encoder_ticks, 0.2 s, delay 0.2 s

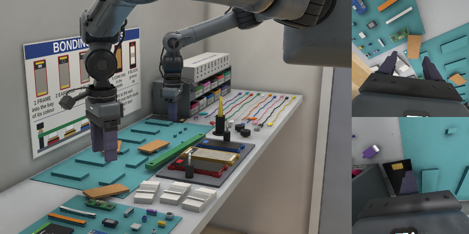R joints 78 35 -101 62 -69 -1 112, 576 -317 10, 0 0 -100, -11 99 0, 0. L joints 107 56 -126 108 -67 3 15, 443 341 112, -1 0 -100, 82 -57 0, 67. Torso joints 590. Base. Camera -133 1186 476, 40 -87 -27, -91 -42 0
2934,2445,897,2755,1258,2039,3318,0,3268,2687,616,3281,1286,2079,2219,67,590,0,0,2048

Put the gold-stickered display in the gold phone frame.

2924,2505,909,2890,1257,1998,3456,0,3268,2688,616,3282,1286,2078,2219,67,590,0,0,2048
